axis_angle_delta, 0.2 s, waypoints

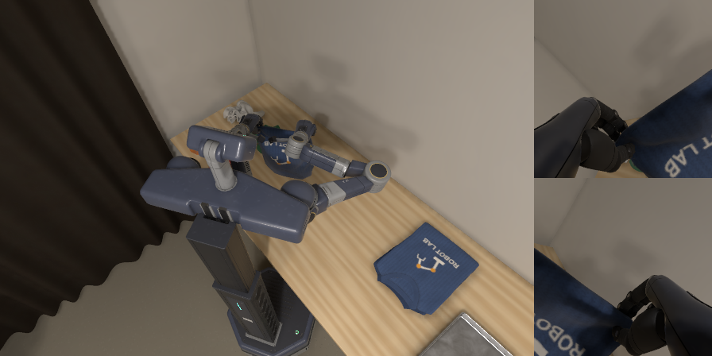R 501 -102 412, 42 4 -91, 90 6 42, 6, tips 14 34 124, 22 55 126, 4 56 125, -13 49 122, -27 50 109. L 492 103 410, 43 1 -90, -90 0 -43, 4, tips 18 -39 124, 21 -60 125, 4 -55 126, -13 -52 121, -27 -53 109. Base. Camera -483 -443 1516, 52 30 -80, 34 -93 -13

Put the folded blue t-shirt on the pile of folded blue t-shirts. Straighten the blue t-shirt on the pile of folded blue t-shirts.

right position: -0.4 0.1 0.1; rotation: -0.18 0.05 -0.98 2.1; gripper: 0.0; thumb: 0.2 1.1 -0.3; index: -0.1 -0.7 -0.2; middle: 0.0 -0.4 -0.2; ring: 0.0 0.0 0.0; little: 0.0 0.0 0.0
left position: 0.2 0.1 0.1; rotation: -0.23 0.09 -0.97 2.0; gripper: 0.0; thumb: -0.1 -1.1 -0.4; index: 0.0 0.5 -0.2; middle: 0.1 0.5 -0.3; ring: 0.0 0.0 0.0; little: 0.0 0.0 0.0
base: 0.0 0.0 0.0
